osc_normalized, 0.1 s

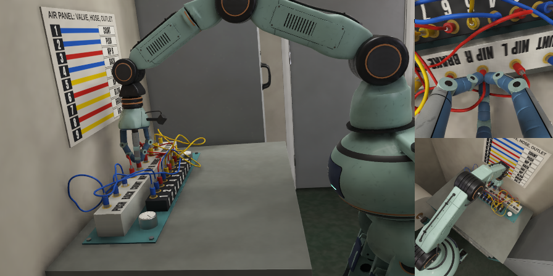R 655 5 949, 4 5 -100, 63 77 7, 3, tips 0 -9 146, 8 5 147, -8 5 147. Base. Camera 253 1000 1271, 18 -95 -26, -98 -16 -11

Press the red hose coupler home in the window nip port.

[-0.001, -0.001, 0.008, 0.000, 0.000, 0.000, 1.00, 0.000, -0.011, 0.003, 0.009, 0.009, 0.002, -0.008, 0.003, 0.003, 0.000, 0.000, 0.000]
